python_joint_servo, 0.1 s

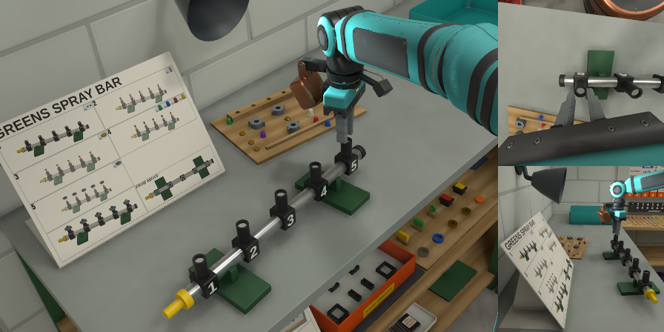R joints 12 -2 107 0 74 -44, 615 -123 128, 0 0 -100, -53 85 0, 23. Base. Camera -133 447 782, 72 -33 -61, -49 -87 -10
arm.servo_j([0.217, -0.035, 1.875, -0.005, 1.299, -0.770])
arm.gripper.move(0.023)
base.move(0.000, 0.000, 0.000)

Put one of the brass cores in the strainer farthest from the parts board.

arm.servo_j([0.179, 0.016, 1.825, -0.005, 1.300, -0.732])
arm.gripper.move(0.027)
